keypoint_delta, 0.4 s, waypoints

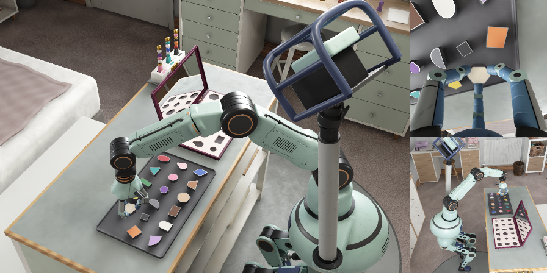R -220 1216 937, -2 100 0, -97 -1 -26, 34, tips 0 -25 146, 22 12 146, -22 12 146. Base. Camera 1272, 2 69 72, 100 -2 0

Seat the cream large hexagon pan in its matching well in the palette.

R561493627485500503519501498t500509497i489494495m512494495 B500500500
